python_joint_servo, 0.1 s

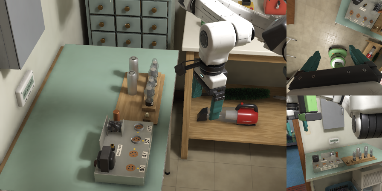R joints 29 107 -68 127 115 -98 -93, 688 193 439, 5 -3 -100, 27 -96 4, 94. Torso joints 564. Base. Camera 978 1193 1270, -9 -79 -61, -99 12 -1
arm.servo_j([0.511, 1.876, -1.194, 2.220, 1.999, -1.706, -1.631])
arm.gripper.move(0.094)
torso.move(0.564)
base.move(0.000, 0.000, 0.000)

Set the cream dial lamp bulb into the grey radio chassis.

arm.servo_j([0.511, 1.877, -1.193, 2.221, 2.001, -1.706, -1.629])
base.move(0.022, -0.025, 0.000)
